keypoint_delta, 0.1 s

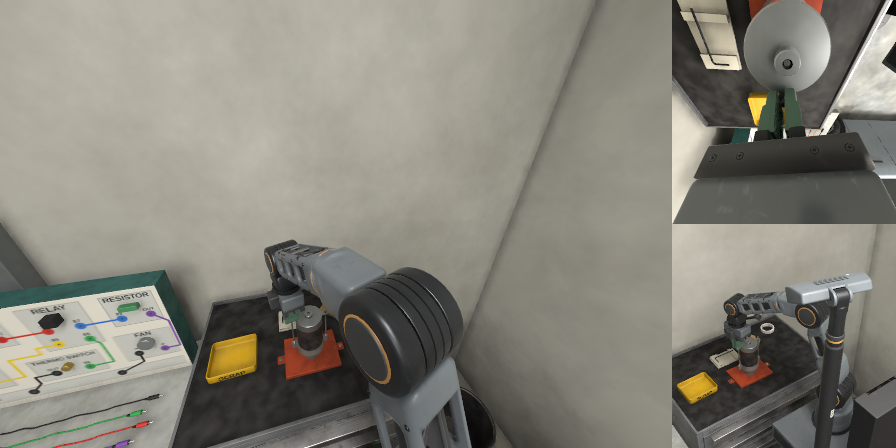R -121 492 424, 0 100 -1, 47 0 -88, 7. Base. Camera 673, 0 46 89, 100 0 0

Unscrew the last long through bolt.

R501500501498500487506500513 B500500500
